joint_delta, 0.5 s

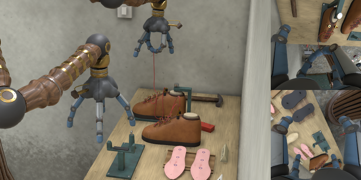R joints 73 61 -103 134 60 -101 -29, 467 -260 1074, 0 0 -100, 0 100 0, 195, tips 0 -110 179, 109 0 179, 0 109 179, -109 0 179. L joints -22 82 98 85 -84 -89 63, 703 425 1102, -9 -11 -99, 59 -81 3, 0, tips 0 7 163, 116 0 177, 1 -9 163, -116 0 177. Torso joints 546. Base. Camera 549 -1653 1790, 3 92 -39, 100 -3 -1

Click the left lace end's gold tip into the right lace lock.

R501500500501500500500500t500500500i500500500m500500500r500500500 L591567478316407352673500t500490491i501500499m499518485r500500500 B500500500
